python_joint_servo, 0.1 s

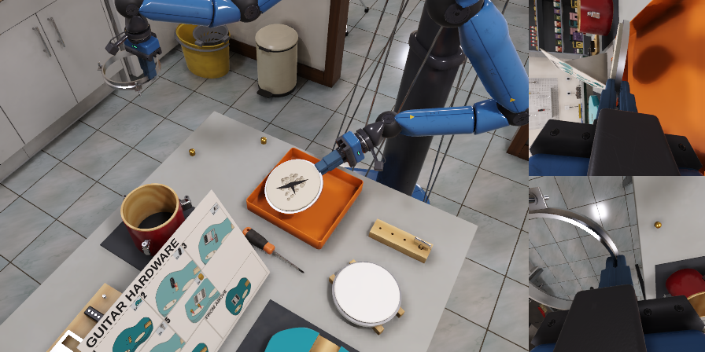R joints 1 57 54 0 -110 145, 714 -225 255, 0 0 -100, -57 82 0, 3. L joints -30 -46 124 -71 -34 -9, 349 195 112, 94 6 -34, -34 -3 -94, 8. Torso joints 725. Base. Camera 761 912 1100, -20 -59 -78, -93 36 -3
right.servo_j([0.014, 0.992, 0.936, 0.001, -1.929, 2.525])
right.gripper.move(0.003)
left.servo_j([-0.525, -0.799, 2.165, -1.244, -0.588, -0.157])
left.gripper.move(0.008)
torso.move(0.725)
base.move(0.000, 0.000, 0.000)

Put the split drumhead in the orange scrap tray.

right.servo_j([0.013, 0.989, 0.944, -0.003, -1.930, 2.524])
right.gripper.move(0.000)
left.servo_j([-0.531, -0.774, 2.051, -1.380, -0.567, 0.005])
left.gripper.move(0.000)
base.move(0.000, 0.000, -0.001)
